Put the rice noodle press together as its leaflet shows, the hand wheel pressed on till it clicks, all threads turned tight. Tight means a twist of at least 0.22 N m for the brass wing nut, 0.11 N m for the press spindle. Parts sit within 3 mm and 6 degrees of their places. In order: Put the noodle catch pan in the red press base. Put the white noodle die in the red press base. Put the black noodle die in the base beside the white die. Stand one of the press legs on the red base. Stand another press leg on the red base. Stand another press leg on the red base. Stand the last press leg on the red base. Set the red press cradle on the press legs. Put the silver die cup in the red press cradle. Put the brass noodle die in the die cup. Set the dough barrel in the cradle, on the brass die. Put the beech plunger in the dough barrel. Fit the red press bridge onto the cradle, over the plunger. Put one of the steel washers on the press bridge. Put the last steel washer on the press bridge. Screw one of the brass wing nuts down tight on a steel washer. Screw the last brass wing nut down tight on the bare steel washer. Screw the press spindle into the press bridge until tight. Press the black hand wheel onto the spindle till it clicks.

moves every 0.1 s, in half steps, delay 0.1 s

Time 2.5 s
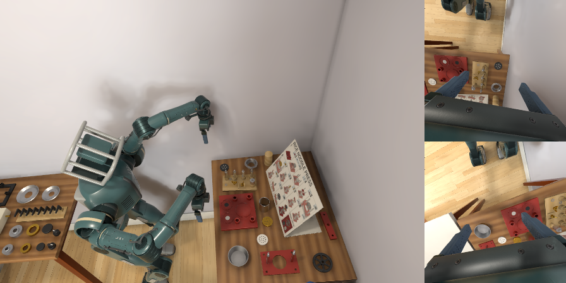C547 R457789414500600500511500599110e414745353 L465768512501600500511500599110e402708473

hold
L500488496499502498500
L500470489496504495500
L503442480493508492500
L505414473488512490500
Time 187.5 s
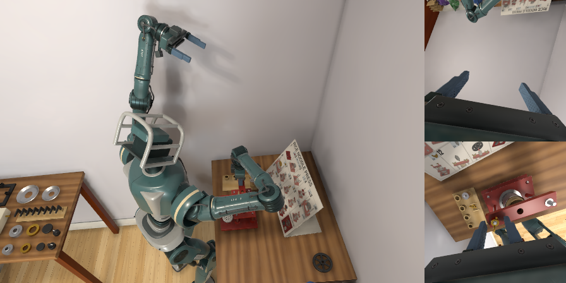C547 R505800457499600500502500400038e530729388 L472632485581539457542511590110e405677485

R500500500499386498500
R500500500500386500500
R500500500500388500500e502508499
R500500500500388500500
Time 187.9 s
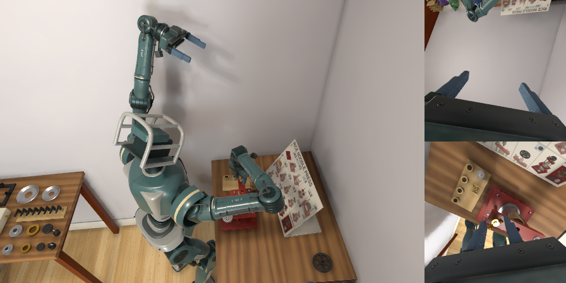C547 R505800457500600500575500434038e531731388 L472632485581539457543511590110e404678486

R500500500500386500500
R500500500500386500500e502508499
R500500500500386500500
R500500500500386500500
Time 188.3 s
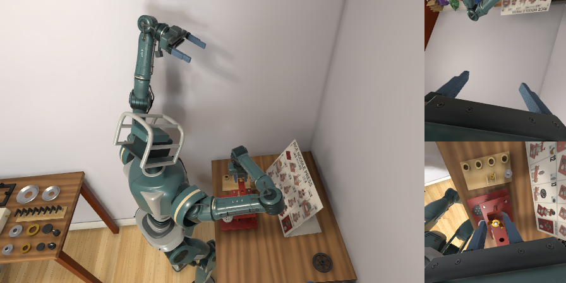C547 R505800457500600500599500511038e531733388 L472632486581539457543511590110e405677485

R502502499498386501500e502506499
R500500500500386500500
R498500501500386500500
R500500500500386500500
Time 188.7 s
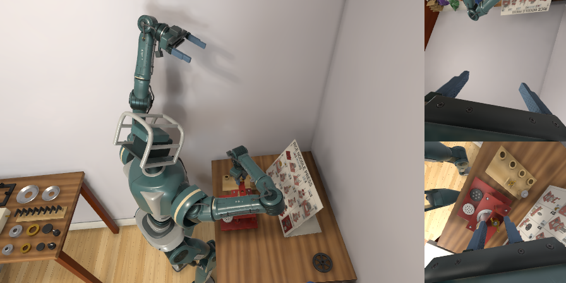C547 R505800457500600500558500581038e531734388 L472632485581539457542511590110e405677484

R502500499500388500500e500504500
R500500500500388500500
R500500500500386500500
R500500500500386500500e501508502
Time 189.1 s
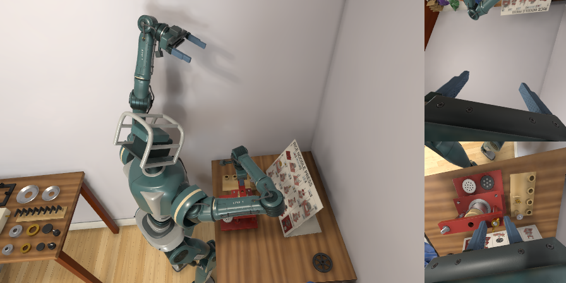C547 R505800457499600500480500598038e532736388 L472632485581539457542511590110e405677484

R500500500499386498500
R500500500499386498500
R500500500500386500500e499500503
R500500500498386501500
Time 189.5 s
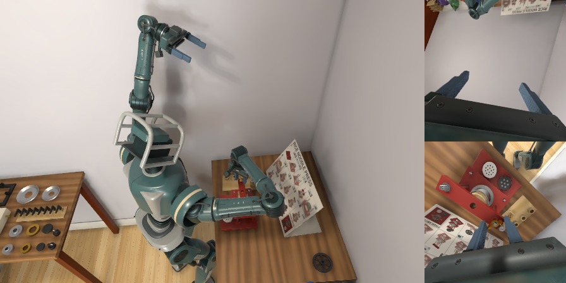C547 R505800457500600500414500551038e532738388 L472632485581539457543511590110e405677484

R500500500500394500500
R500500500500434500500
R500500500500476500500
R500500500500496500500
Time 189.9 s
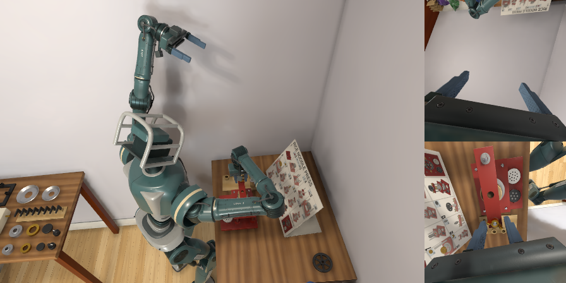C547 R505800457500600500401500484038e532739387 L472632485581539457542511590110e405677484

R500500500500500500462
hold
hold
hold
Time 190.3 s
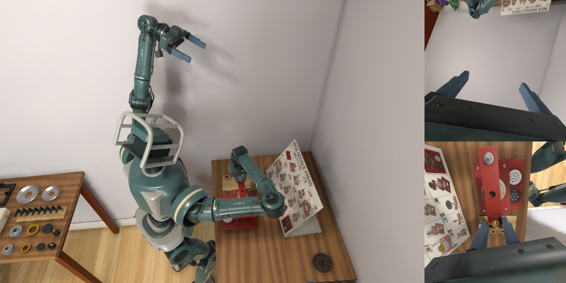C547 R505800457500600500402500482025e532739387 L472632485581539457543511590110e405677484

hold
hold
R498500501500508500500
R498500501500546500500
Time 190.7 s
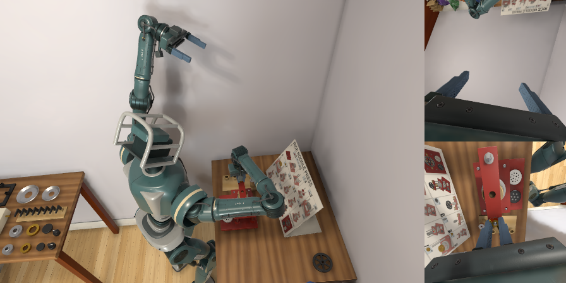C547 R505800457500600500402500482015e532739387 L472632485581539457543511590110e405677484

R498500501500588500500e499494503
R498500501500608500500
R500500500500612500500
R500500500500614500500e498490501
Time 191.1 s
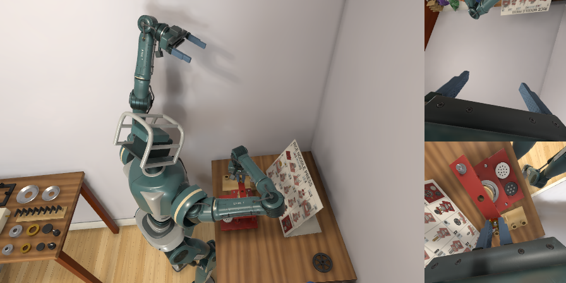C547 R505800457500600500406500534015e532738388 L472632485581539457543511590110e405677485

R500500500500614500500
R500500500500614500500
R500500500500614500500e498492501
R500500500500614500500
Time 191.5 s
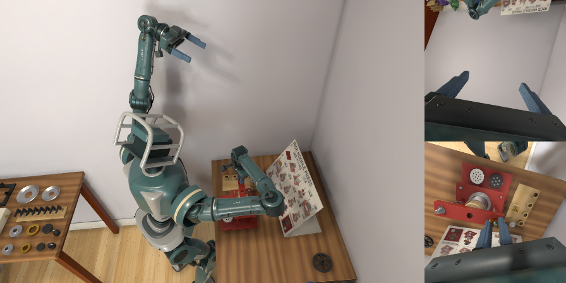C547 R505800457500600500462500592015e532737388 L472632485581539457543511590110e405677485

R500500500500614500500
R500500500500614500500e498490501
R500500500500614500500
R500500500500614500500
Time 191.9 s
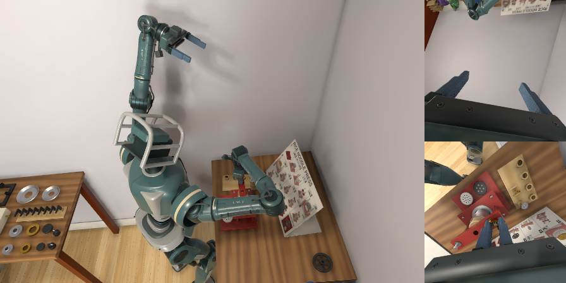C547 R505800457499600500542501591015e531735388 L472632485581539457543511590110e404678485

R499500498500614500500
R499500498500614500500e497488499
R499500498500614500500
R499500498500614500500
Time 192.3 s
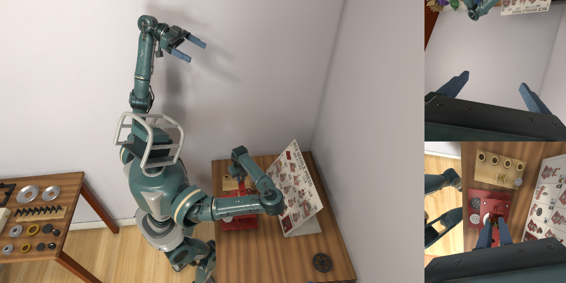C547 R505800457499600500592501539015e531733388 L472632486581539457543511590110e405678485

R499500498500614500500
R499500498500614500500e497490503
R497500499500614500500
R497500499500614500500e496484501
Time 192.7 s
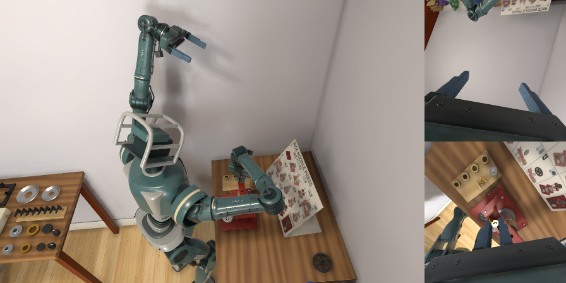C547 R505800457500600500586500449015e531732388 L473632486581539457542511590110e405677485

R500500500500614500500
R500500500500614500500
R497500499500614500500
R497500499501614502500e496486501
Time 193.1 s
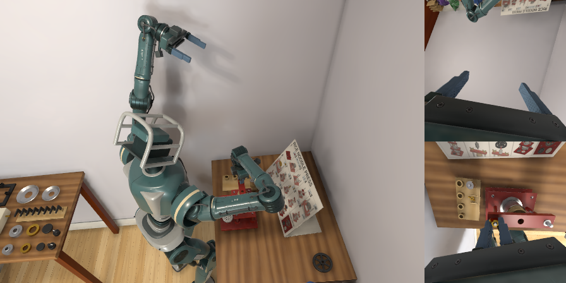C547 R505800457500600500520500402015e530730388 L472632485581539457543511590110e405678485

R498500501501612502500
R500500500500614500500
R498500501500606500500
R498500501500568500500
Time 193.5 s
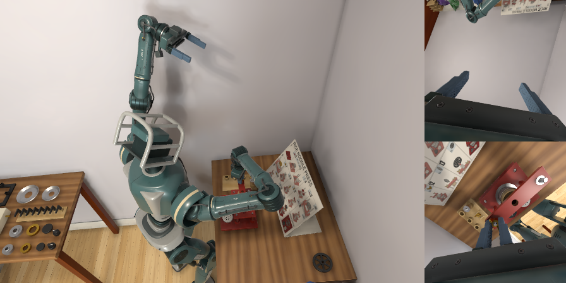C547 R505800457500600500442500419015e530727389 L472632485581539457543511590110e405677484

R498500501500526500500
hold
hold
R500500500500498500523
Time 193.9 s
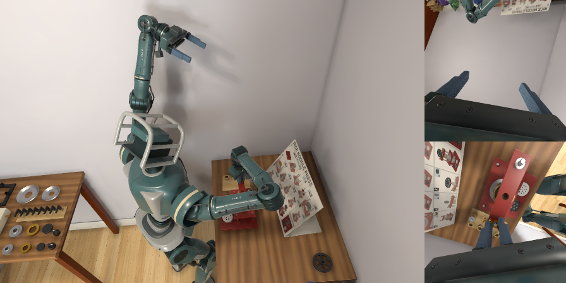C547 R505800457500600500420500440015e529727389 L473632485581539457542511590110e405677484

hold
R500500500500500500500
hold
R500500500500492500500
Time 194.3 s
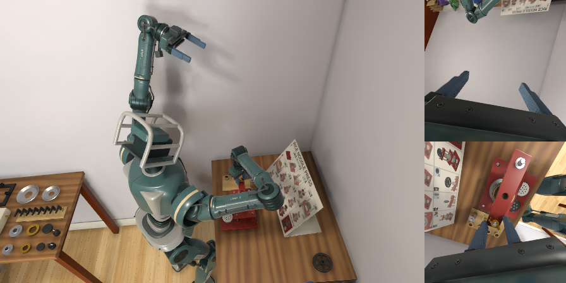C547 R505800457500600500420500440038e529727389 L472632485581539457542511590110e405677484

R500500500500456500500e499498498
R500500500500416500500
R500500500500396500500
R500500500500394500500
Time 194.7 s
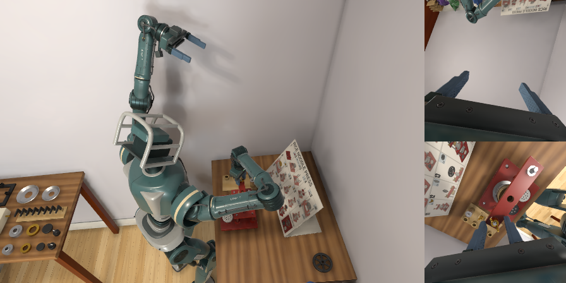C547 R505800457500600500442500418038e529727389 L472632485581539457542511590110e405677485

R500500500500394500500e502508499
R500500500500392500500
R500500500500392500500
R500500500500392500500e502508499
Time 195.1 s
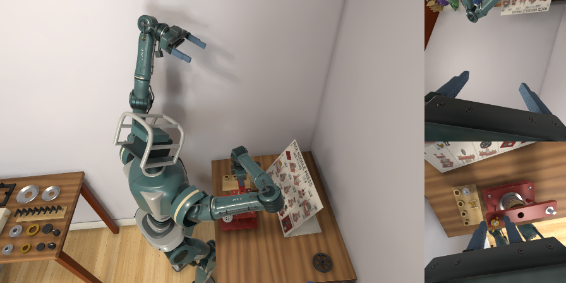C547 R505800457500600500516500401038e530729388 L472632485581539457543511590110e405678485

R500500500500394500500
R500500500500394500500
R500500500500392500500
R500500500500392500500e502504499
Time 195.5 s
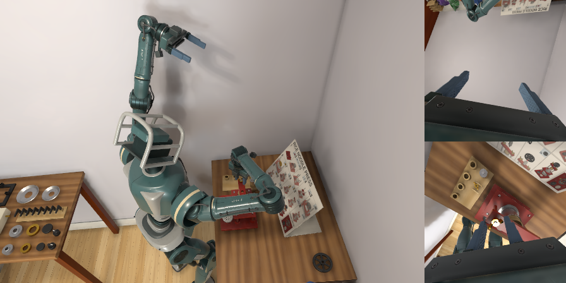C547 R505800457500600500581500442038e531732388 L472632485581539457543511590110e404678485

R501500502500392500500
R500500500500392500500
R500502500500394500500
R502500499500400500500e500504500
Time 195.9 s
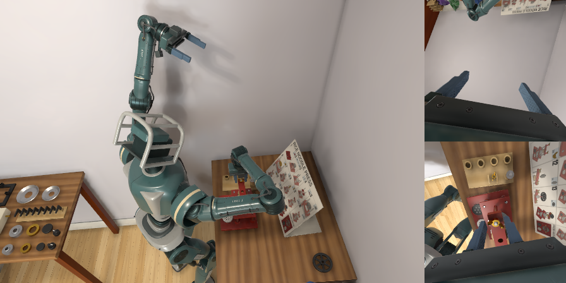C547 R505800457500600500600500507038e531733388 L472632485581539457543511590110e405677484

R500500500500436500500
R500500500500476500500
hold
R500500500500500500462
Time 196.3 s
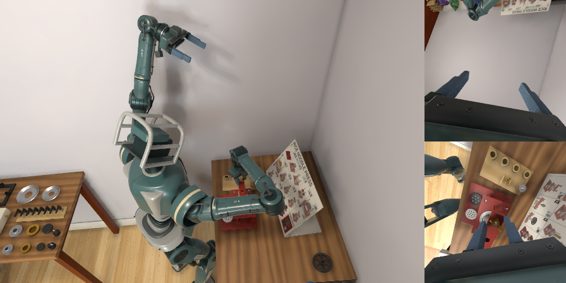C547 R505800457500600500580500560038e531734388 L472632485581539457542511590110e405677484

hold
hold
hold
hold
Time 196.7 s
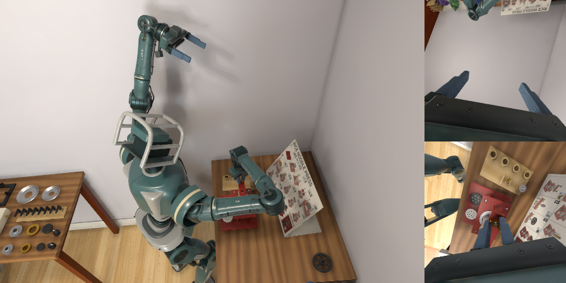C547 R505800457500600500580500560016e531734388 L472632485581539457542511590110e405677484

hold
R499500498500508500500
R499500498500546500500
R500500500500586500500
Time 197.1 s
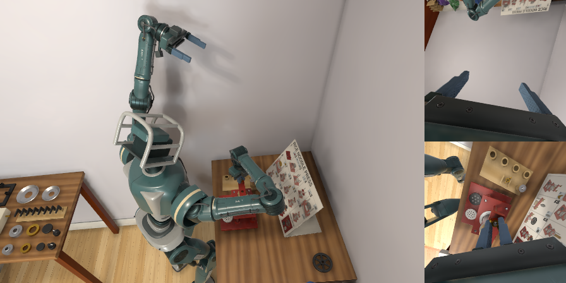C547 R505800457500600500581500559015e531734388 L472632485581539457542511590110e405677484

R500500500500606500500e497490503
R499500498500610500500
R499500498500612500500
R499500498500612500500e498490501
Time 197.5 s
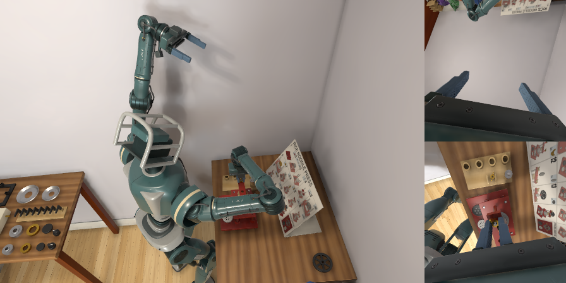C547 R505800457500600500600500503015e531733388 L472632485581539457542511590110e405678485

R500500500500610500500
R498500501500610500500
R497500499500612500500e496488501
R497500499500612500500
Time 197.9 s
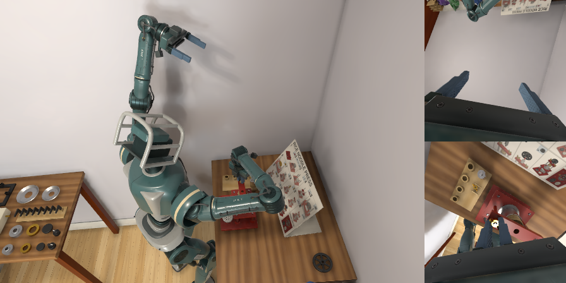C547 R505800457500600500563500423015e531731388 L472632485581539457543511590110e405677484

R498500501500610500500
R500500500500610500500
R500500500500612500500e496486501
R498500501500606500500
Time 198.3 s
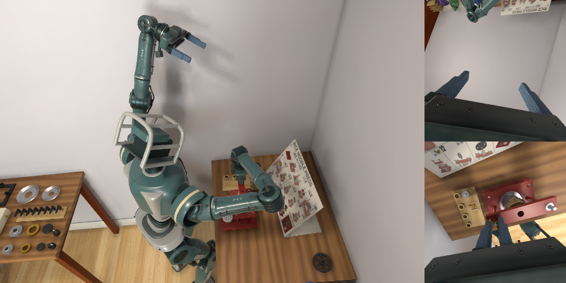C547 R505800457500600500488499401015e530729389 L472632485581539457543511590110e404678485

R498500501502568499500
hold
hold
R500500500500504500500
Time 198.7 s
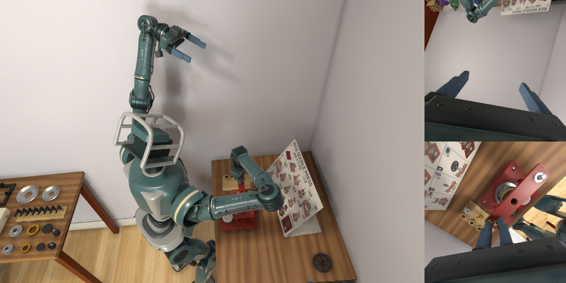C547 R505800457500600500443500418015e529727389 L472632485581539457543511590110e404678485

hold
R500500500500504500521
hold
hold
hold
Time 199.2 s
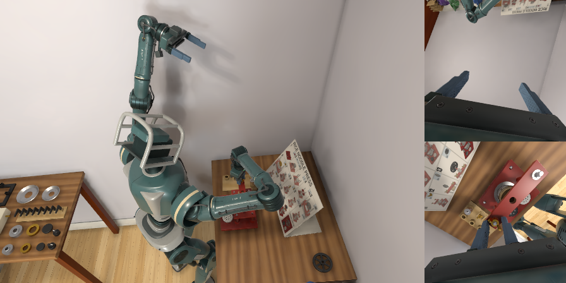C547 R505800457500600500442500419032e529727389 L472632485581539457543511590110e404678486

R500496500
R500484500
R501466502
R500444513
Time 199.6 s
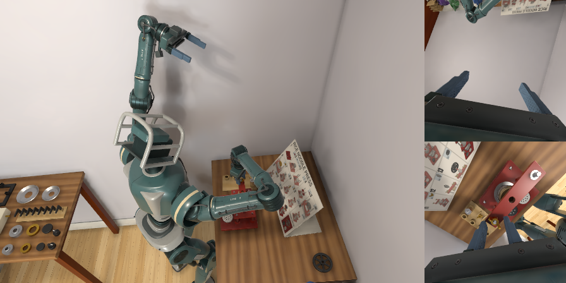C547 R505798457500600500441500419036e529727388 L472632485581539457543511590110e404678486

R502432529500500500508
R503452561
R506486583e491482580
R505524581
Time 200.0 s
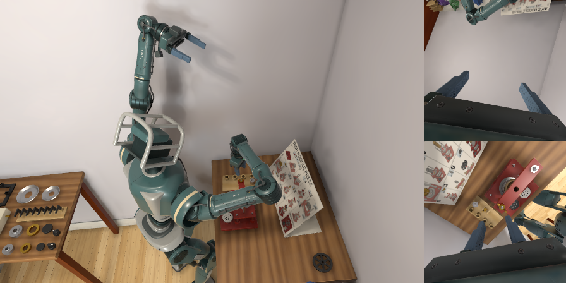C547 R505787466500600500442500419044e528722393 L472632485581539457543511590110e404678485

R504552563500502500500
R504578539
R503594525
R503600518
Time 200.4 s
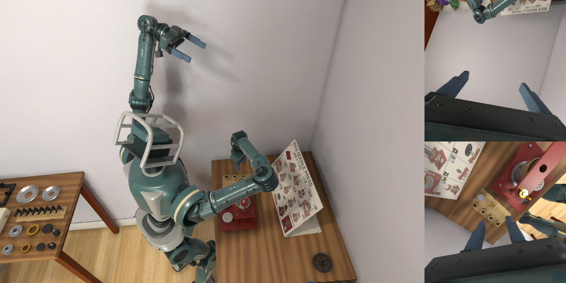C547 R506799478500600499441499419044e527725408 L472632485581539457542511590110e405677484

R503600518
R502600516502502499500
R500598517
R501592515e496542534
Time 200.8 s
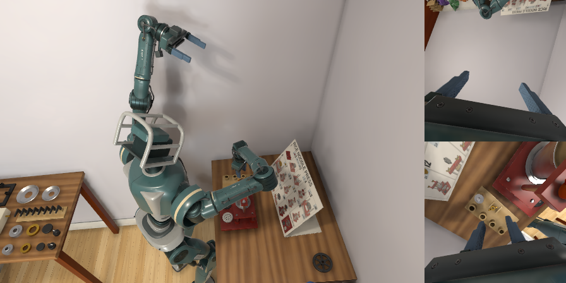C547 R507820482500600500440500420044e528735415 L472632485581539457542511590110e405677484

R500580513e494538530
R501556508
R501534504
R501514502
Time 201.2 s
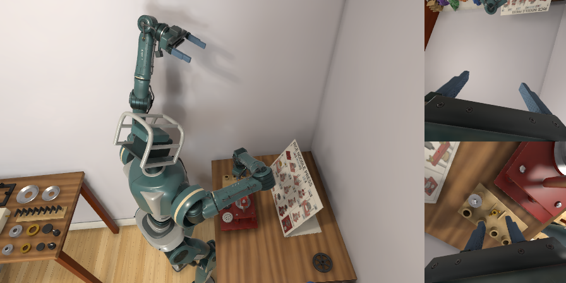C547 R507835484500600500440500420044e528744421 L472632485581539457543511590110e404678485

R500504500
hold
hold
R502512499500498500496
R504528499500494500500
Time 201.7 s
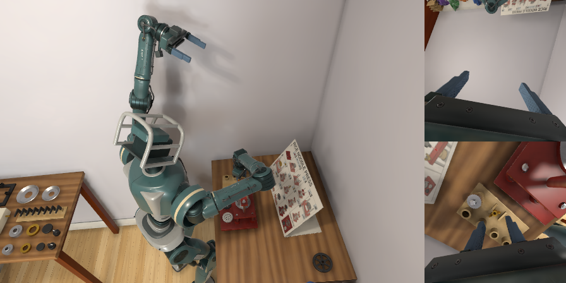C547 R507836484500600500440500420044e528745422 L472632485581539457543511590110e405678485

R504542499500492500500
R502546499
R502538499500498500500
R500526500
